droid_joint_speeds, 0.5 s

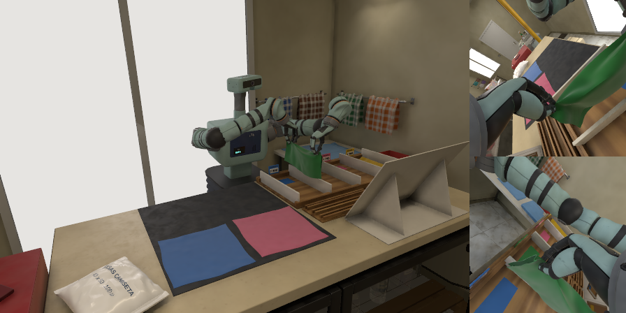R joints 103 34 -53 96 131 -87 24, 382 97 186, 0 0 -100, 0 100 0, 1, tips 13 35 103, 18 48 104, 3 48 104. L joints 95 36 -37 52 142 -121 -6, 576 97 187, 0 -1 -100, 0 100 -1, 0, tips 13 -38 102, 19 -48 105, 3 -48 103. Torso joints 264. Base. Camera 1569 -734 589, -87 39 -31, 43 90 -5

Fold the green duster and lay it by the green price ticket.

[0.00, 0.01, 0.00, 0.01, 0.00, 0.00, 0.00, 1.00, 0.000, 0.000, 0.000, 0.000, 0.000, 0.000, 0.000, 0.000, 0.000, 0.00, 0.00, 0.00, 0.00, 0.00, 0.00, 0.00, 1.00, 0.000, 0.000, 0.000, 0.000, 0.000, 0.000, 0.000, 0.000, 0.000, 0.000, 0.016, 0.083, -0.003]
